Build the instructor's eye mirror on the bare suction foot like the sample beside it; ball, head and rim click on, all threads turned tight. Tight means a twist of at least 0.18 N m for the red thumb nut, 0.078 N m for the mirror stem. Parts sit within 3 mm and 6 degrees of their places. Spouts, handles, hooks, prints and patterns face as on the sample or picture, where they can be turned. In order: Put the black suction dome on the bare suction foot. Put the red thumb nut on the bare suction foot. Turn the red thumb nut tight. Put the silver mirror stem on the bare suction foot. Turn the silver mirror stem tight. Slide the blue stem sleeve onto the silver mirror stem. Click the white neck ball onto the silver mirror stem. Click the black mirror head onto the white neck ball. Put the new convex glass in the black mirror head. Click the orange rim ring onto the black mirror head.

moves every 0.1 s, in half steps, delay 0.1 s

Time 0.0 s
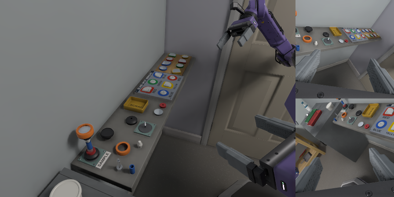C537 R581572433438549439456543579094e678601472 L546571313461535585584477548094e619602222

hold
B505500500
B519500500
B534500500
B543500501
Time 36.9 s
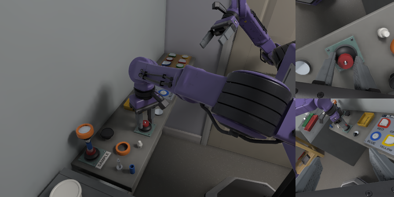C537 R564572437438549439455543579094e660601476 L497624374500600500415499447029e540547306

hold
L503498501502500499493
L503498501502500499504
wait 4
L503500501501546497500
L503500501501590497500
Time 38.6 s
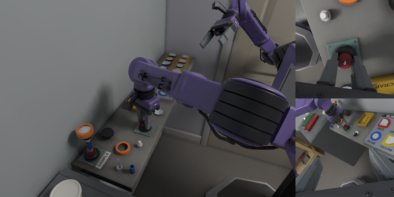C537 R564572437438549439455543579094e660601476 L497624374500600500437500577028e539549304

L501500502500660500500e499500503
L501500502500660500500
L501500502500658500500
L501500502500658500500
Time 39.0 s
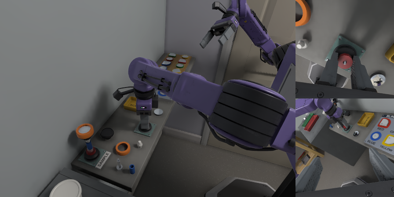C537 R564572437438549439455543579094e660601476 L497624374500600500514500599028e539549304

L501500502500658500500
L501500502500660500500
L501500502500660500500
L501500502500660500500
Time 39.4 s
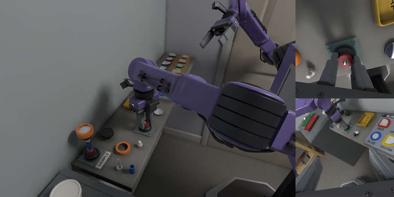C537 R564572437438549439455543579094e660601476 L497624374500600500587499549028e539550303

L501500502500660500500
L502500503500660500500
L502500503500660500500
L502500503501660502500
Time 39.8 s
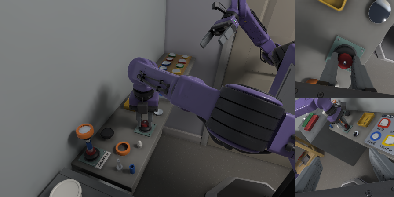C537 R564572437438549439456543579094e660601476 L497624374501600500598499479028e538551303

L502500503501660502500
L502500503501658502500
L502500503501658502500
L502500503501658502500
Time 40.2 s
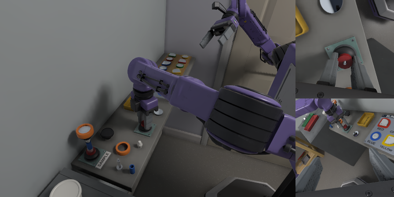C537 R564572437438549439456543579094e660601476 L497624374501600499551499414028e538552303

L502500503503660501500
L502500503503652501500
L502498503502614499500
L504498502502570499500
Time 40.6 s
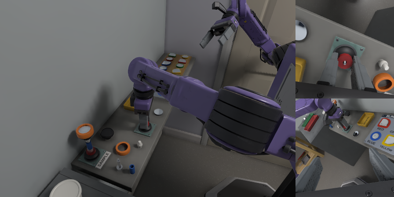C537 R564572437438549439456543579094e660601476 L497624374500600499474499404028e538552303

hold
hold
hold
hold
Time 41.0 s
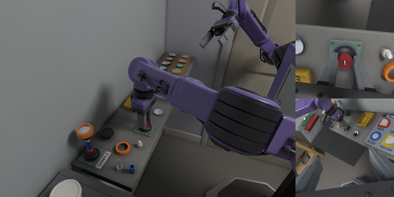C537 R564572437438549439456543579094e660601476 L497624374500600499454499411028e538552303

L503498501502500499510
L503498501502498499509
L500500500503492501500
L500500500502454499500e503494501
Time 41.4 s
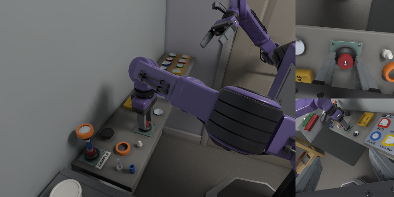C537 R564572437438549439455543579094e661601476 L497624375500600500453500411037e538552303

L498502501500410500500
L500500500500370500500
L500500500500352500500
L500500500500344500500
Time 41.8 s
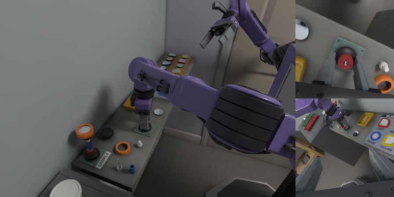C537 R564572437438549439455543579094e660601476 L497624375500600500505500400037e538551303

L499500498500342500500
L500500500500340500500
L500500500500340500500
L500500500500340500500
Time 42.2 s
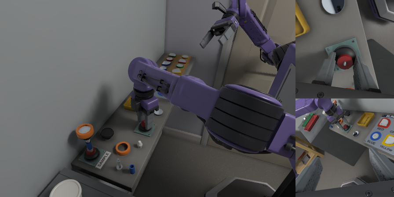C537 R564572437438549439455543579094e660601476 L497624375500600500569500428037e538551303

L500500500500342500500
L500500500500342500500e504492502
L502500499500342500500
L500498500500340500500
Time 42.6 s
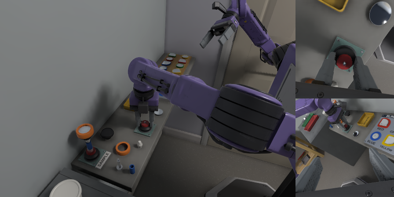C537 R564572437438549439455543579094e660601476 L497624375501600500599499512037e539551304

L500498500500340500500
L500498500500340500500
L500500500500342500500
L500500500500342500500
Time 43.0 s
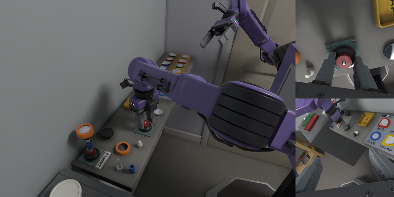C537 R564572437438549439455543579094e660601476 L497624375501600500567499575037e539550304

L500500500500342500500
L500500500500340500500
L500500500500340500500
L502500499500340500500e504488507
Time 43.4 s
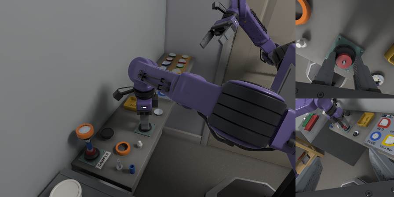C537 R564572437438549439455543579094e660601476 L497624375500600501491499600037e539550304

L502500499500340500500
L502500499500342500500
L499500498500342500500
L499498498499342498500
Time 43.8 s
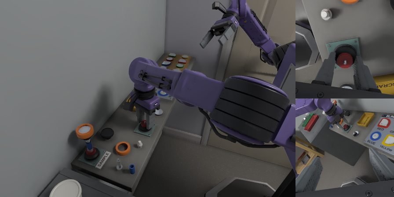C537 R564572437438549439455543579094e660601476 L497624375500600500421500561037e540548304

L499500498499340498500
L500500500500340500500
L500500500500348500500
L501500502500386500500
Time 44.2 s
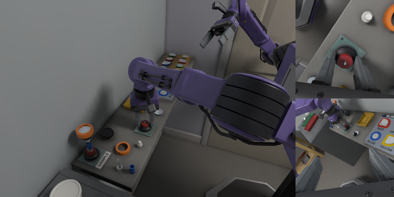C537 R564572437438549439455543579094e660601476 L497624374500600500401500483037e540548305

hold
L500500500
L500500500500490500483
hold
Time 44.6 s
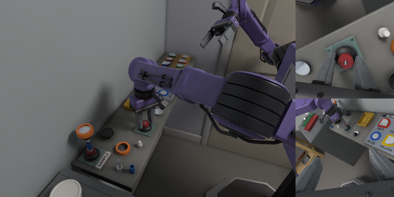C537 R564572437438549439455543579094e660601476 L497624375500600500415500447030e540547306

hold
hold
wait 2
L503500501502546499490
L503500501502590499500
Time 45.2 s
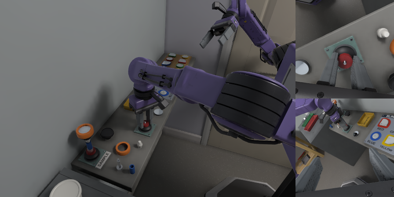C537 R564572437438549439455543579094e660601476 L497624374500600500416500447028e540547306

L503500501502632499500
L503500501502650499500
L503500501500656500500
L503500501499656498500
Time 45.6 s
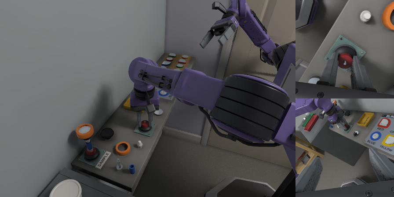C537 R564572437438549439455543579094e660601476 L497624374499600500401499517028e540548305

L501500502499658498500
L500500500499658498500
L500500500499658498500
L500500500500658500500e500500500
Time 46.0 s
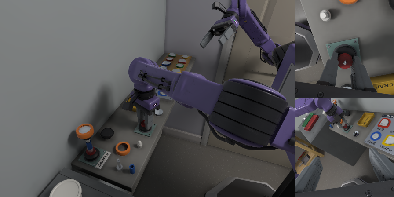C537 R564572437438549439455543579094e660601476 L497624374500600500436500577028e539549304

L500500500500658500500
L500500500500658500500
L501500502500658500500
L499500503500658500500
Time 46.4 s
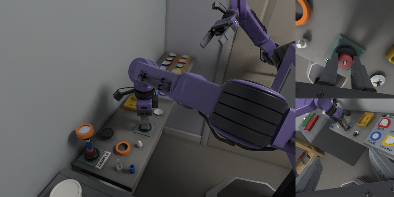C537 R564572437438549439455543579094e660601476 L497624374500600500512500599028e539550304

L499500503500660500500
L499500503500660500500
L499500503500660500500
L499500503498658501500
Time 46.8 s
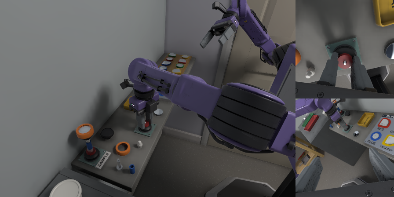C537 R564572437438549439455542579094e660601476 L497624374501600500581499559028e539551303

L499500503499658503500
L501500504499658503500
L502500503501658502500
L502500503501658502500
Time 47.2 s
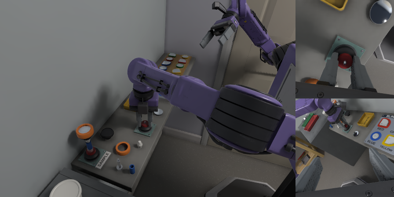C537 R564572437438549439455543579094e660601476 L497624374501600500598499481028e538551303

L502500503501660502500
L502500503501660502500
L502500503501660502500
L502500503503652501500
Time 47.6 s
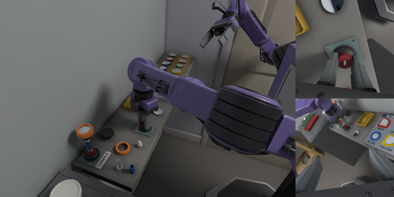C537 R564572437438549439456543579094e660601476 L497624374501600499553499415028e538552303

L502500503503614501500
hold
hold
hold
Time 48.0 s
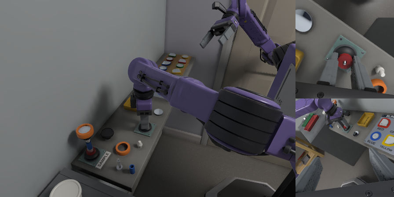C537 R564572437438549439455543579094e660601476 L497624374500600500500500400028e538552303

hold
hold
L503500501500506500514
hold
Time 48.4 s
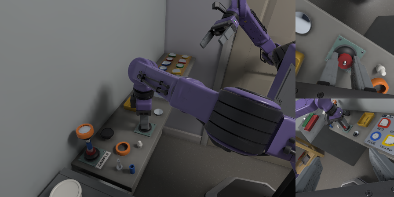C537 R564572437438549439455543579094e660601476 L497624374500600500497500400036e538552303

hold
L500498500
hold
hold
hold
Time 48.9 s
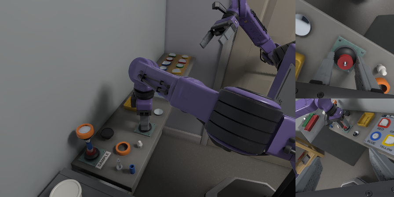C537 R564572437438549439456543579094e661601476 L497624374500600500495500400042e538552303

L500500500500454500500e502494503
L500500500500408500500
L500500500500368500500
L500500500500350500500
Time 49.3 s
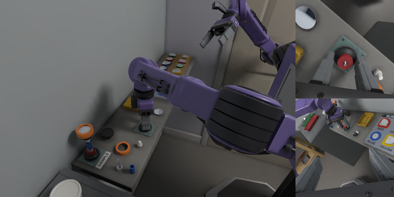C537 R564572437438549439455543579094e660601476 L497624375500600500520500402042e538552303

L500500500500344500500
L500500500500342500500
L500500500500342500500
L500500500500342500500
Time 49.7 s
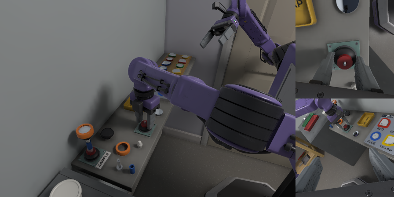C537 R564572437438549439455543579094e660601476 L497624375500600500584500446042e538551304

L500500500500342500500e504492502
L500500500500342500500
L500500500500342500500
L499496498501348502500
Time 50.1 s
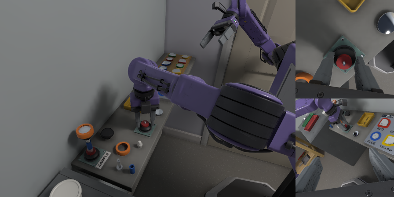C537 R564572437438549439455543579094e660601476 L497624375501600500597499524042e538551304

L495484489504382507500
L489468476508420512500
L475456449511450519500
L463450424515464526492
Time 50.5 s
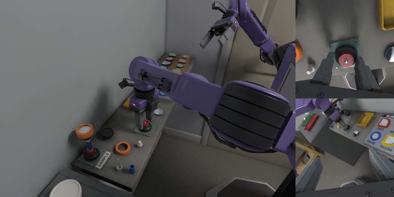C537 R564572437438549439455543579094e660601476 L496621372496600502564501577042e539548299

L452454400517468529500
L447460386519468531500
L445468380517468532500
L444476378517468532500
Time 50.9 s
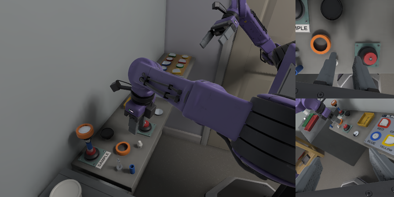C537 R564572437438549438455543579094e660601476 L489615359481598509552502586034e541544286

L444482378517468532500
L445488383516470530500
L453496399515474529500
L462502419511478524500
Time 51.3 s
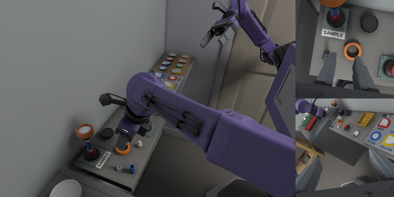C537 R564572437438549438455543579094e661601476 L480612341464592513537501593034e546543268

L477504448508484516500
hold
hold
hold
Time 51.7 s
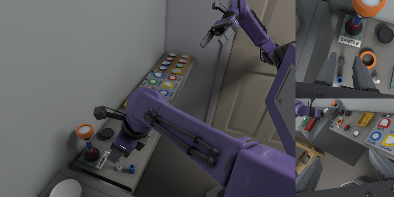C537 R564572437438549439455543579094e660601476 L476613333455588514529500596034e550545259

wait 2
L499518498
L499538498
L499558498
L499568498
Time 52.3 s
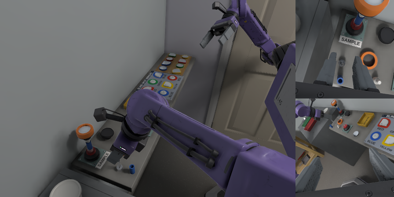C537 R564572437438549439455543579094e660601476 L476614332455588514528500596034e549546259

L499564498
L500556500
L500540500
L500528500
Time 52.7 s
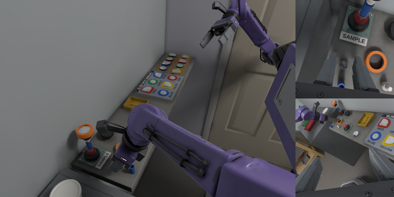C537 R564572437438549439455543579094e660601476 L476624332455588514528500596034e547549260

L500516500
hold
hold
L500502500498500501478
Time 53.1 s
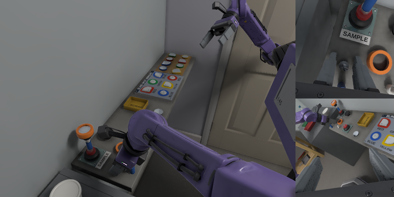C537 R564572437438549439455543579094e660601476 L476628332455588514528500596034e546551260

L500500500
hold
L500500500500500500500
hold
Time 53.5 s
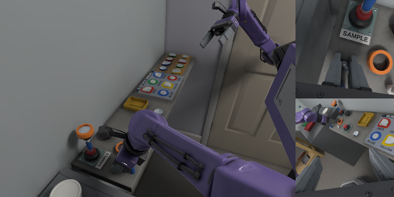C537 R564572437438549439455543579094e660601476 L476628332454588513528501596018e546550261

L500500500500500500490
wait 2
L507480514
L515462533500498500500
L528446570500496500500
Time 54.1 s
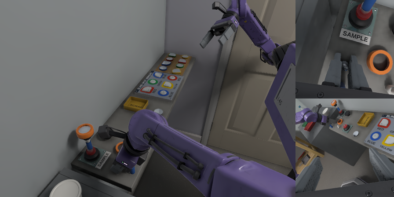C537 R564572437438549439455543579094e660601476 L476627332454588513528501596018e546550261

L542442602500492500500
L553448628500492500500
L559458641500492500500
L563468646500492500500
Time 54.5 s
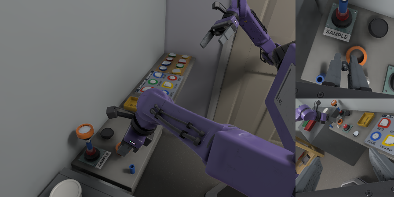C537 R564572437438549439456543579094e660601476 L482619347454588511525501597018e544544272

L561476644e486472618
L556488629502494499500e490480610
L546496607e495488593
L531502571502496499500e497496563
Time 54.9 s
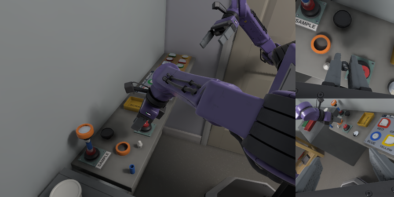C537 R564572437438549439456543579094e660601476 L490615366453588510522501598018e543540285

Le499500534
hold
hold
hold
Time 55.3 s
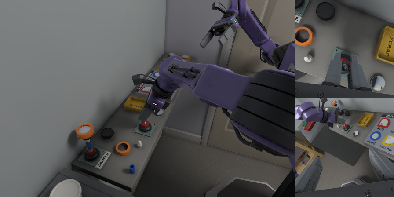C537 R564572437438549439455543579094e660601476 L494616375454588509520500598018e543540293

hold
L501504502
L501510502
L501514502
L500516500
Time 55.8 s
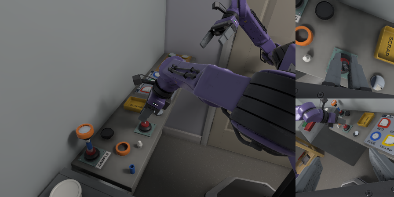C537 R564572437438549439455543579094e660601476 L495616375454588509520500598018e543540293

L500518500
L499518498
hold
hold
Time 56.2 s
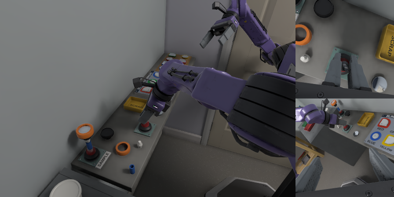C537 R564572437438549439455543579094e660601476 L495619375454588509520500598018e542541294

hold
hold
L501502502500500500511
hold
hold
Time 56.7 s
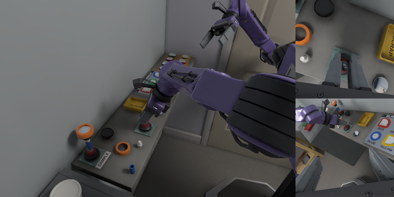C537 R564572437438549439455543579094e660601476 L495619375454588509520500598026e542542294

hold
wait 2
L502502499497500488500
L503502498495500475500
L506504498493500461500
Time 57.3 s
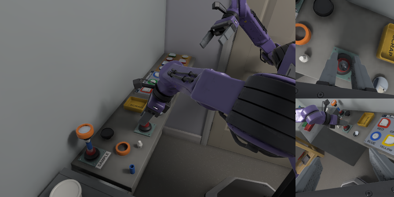C537 R564572437438549439455543579094e660601476 L495620375454588509520500598029e542542294

L506504498493500457500
L509504499493500454500
L509504499492500452500
L510504500492500452500
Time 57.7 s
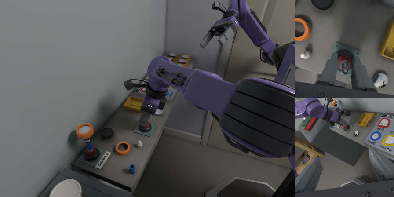C537 R564572437438549439456543579094e660601476 L496620375476597504520501598029e540546298

L509504499493492454500
L507504500499456467500
L504502499501414480500
L503500501502378492500
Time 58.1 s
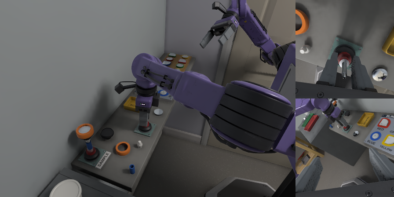C537 R564572437438549439456543579094e660601476 L497621374496600500516500599029e539549302

L502500499501360497500
L502500499500352500500
L500500500500350500500
L500500500501350502500
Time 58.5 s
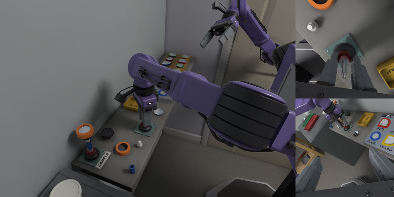C537 R564572437438549439455543579094e660601476 L497621374500600500444500583029e539550303

L500500500501350502500
L500500500501350502500
L500500500502348499500
L500500500502348499500e503492505
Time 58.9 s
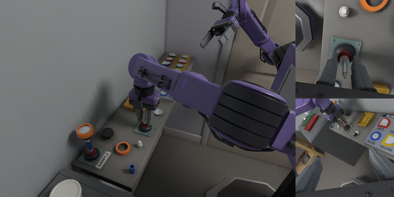C537 R564572437438549439455543579094e660601476 L497621374499600500404499529029e539550303

L500500500502356499500
L500498500500392500500
hold
L502498499500470500500
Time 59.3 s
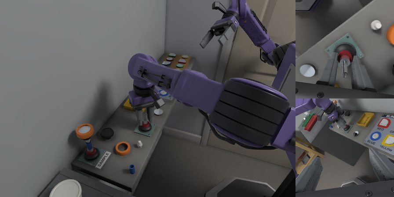C537 R564572437438549439455543579094e660601476 L497621375500600500412500452029e539549304

L499500498500490500485
hold
hold
hold
